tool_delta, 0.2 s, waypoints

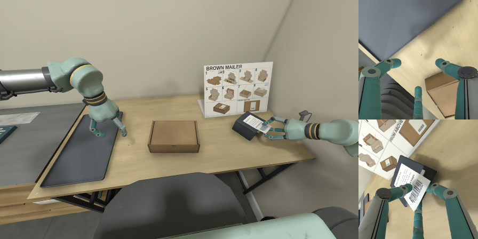R 431 452 379, -37 67 64, 34 74 -58, 30, tips 0 -23 147, 19 11 147, -20 12 146. L -272 392 324, 0 100 0, -3 0 100, 81, tips 0 49 147, 42 -24 147, -42 -24 146. Base. Camera 532, 0 72 70, 100 0 0

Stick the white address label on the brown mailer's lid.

R500500500500500500491t500505500i495497500m504498500 L500500500500500500501t500500500i500500500m500500500 B500500500
